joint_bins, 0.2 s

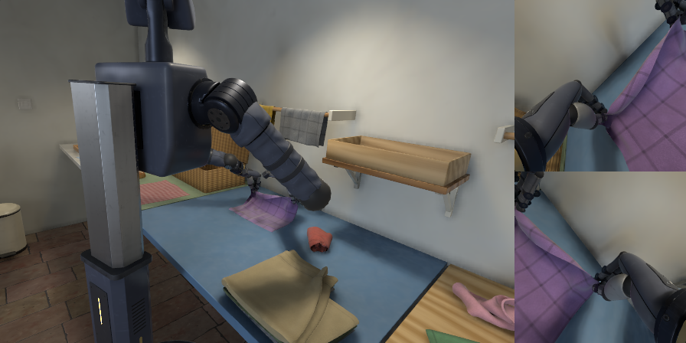R joints 33 34 -54 90 6 -49 50, 622 -179 95, 27 -4 -96, 96 14 26, 0, tips 16 39 125, 23 51 126, 4 49 125, -12 47 121, -28 49 109. L joints 51 23 -77 73 14 -36 50, 656 51 79, 27 -3 -96, -87 41 -26, 0, tips 13 -38 125, 20 -49 125, 4 -49 126, -12 -47 122, -28 -49 109. Torso joints 817. Base. Camera -486 -649 556, 82 50 -27, 53 -84 5

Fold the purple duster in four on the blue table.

127 128 129 130 125 127 130 0 128 128 128 128 128 128 128 128 128 128 128 128 128 128 128 128 129 128 130 128 127 128 0 128 128 128 128 128 128 128 128 128 128 128 128 128 128 128 128 128 128 128
